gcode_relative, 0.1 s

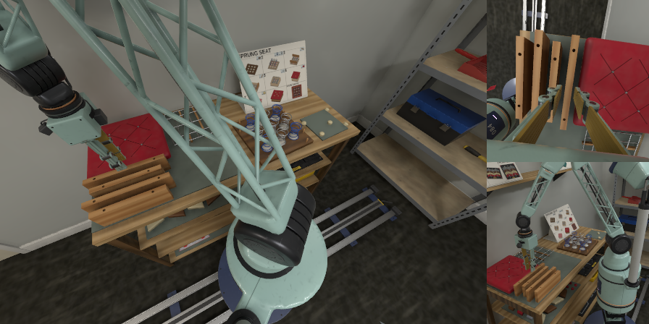R 619 54 145, -1 -2 -100, 84 -54 0, 34. Base. Head -58 54. Camera 19 148 687, 31 -50 -81, -85 -53 0

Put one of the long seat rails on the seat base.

G91 G1 X0.1 Y0.6 Z-1.5
